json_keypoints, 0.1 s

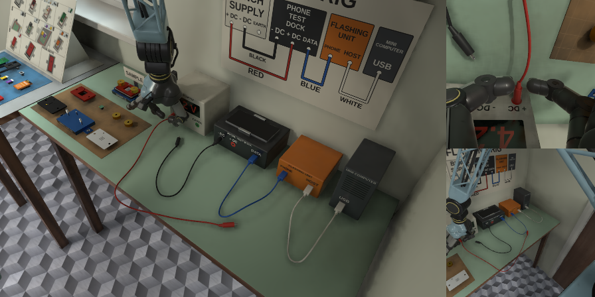R 690 226 34, 11 13 -99, -25 96 10, 15, tips 0 -20 158, 30 124 158, 0 18 160, -30 125 157. Camera 248 -457 676, 52 50 -69, 71 -70 3
{"arm": {"points": [676.9, 209.8, 152.4, 694.3, 209.1, 32.4, 685.4, 242.5, 35.9], "thumb": [0.0, -20.0, 157.6], "index": [30.3, 123.7, 157.9], "middle": [0.0, 18.1, 160.2], "ring": [-30.3, 125.1, 156.6]}}

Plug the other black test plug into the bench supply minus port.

{"arm": {"points": [671.6, 202.9, 166.0, 689.9, 203.2, 46.2, 680.3, 236.0, 49.7], "thumb": [0.0, -20.3, 157.6], "index": [30.3, 124.8, 156.8], "middle": [0.0, 17.8, 160.2], "ring": [-30.3, 125.0, 156.7]}}
